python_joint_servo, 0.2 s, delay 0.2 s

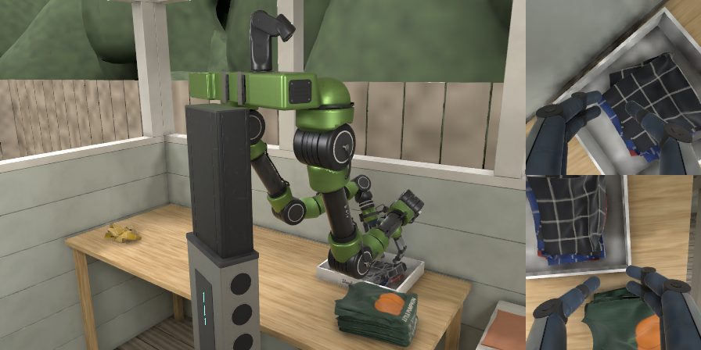R joints -14 14 97 42 -105 92, 533 -34 970, 13 5 -99, 38 -93 0, 34, tips 0 -26 145, 12 25 147, -12 25 147. L joints -1 23 80 32 -99 69, 651 166 944, 32 8 -94, -35 -91 -20, 32, tips 0 25 145, 12 -24 146, -12 -24 147. Torso joints 717. Base. Camera -591 -1079 1659, 48 84 -25, 86 -50 -2
right.servo_j([-0.239, 0.247, 1.685, 0.738, -1.829, 1.606])
right.gripper.move(0.034)
right.move_thumb(0.000, -0.026, 0.145)
right.move_index(0.012, 0.025, 0.147)
right.move_middle(-0.012, 0.025, 0.147)
left.servo_j([-0.016, 0.400, 1.399, 0.563, -1.736, 1.208])
left.gripper.move(0.032)
left.move_thumb(0.000, 0.025, 0.145)
left.move_index(0.012, -0.024, 0.146)
left.move_middle(-0.012, -0.024, 0.147)
torso.move(0.717)
base.move(0.000, 0.000, 0.000)

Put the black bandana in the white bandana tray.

right.servo_j([-0.196, 0.214, 1.776, 0.756, -1.901, 1.618])
right.move_thumb(0.000, -0.026, 0.146)
right.move_index(0.012, 0.026, 0.147)
left.servo_j([-0.010, 0.396, 1.394, 0.506, -1.818, 1.006])
left.move_thumb(0.000, 0.026, 0.145)
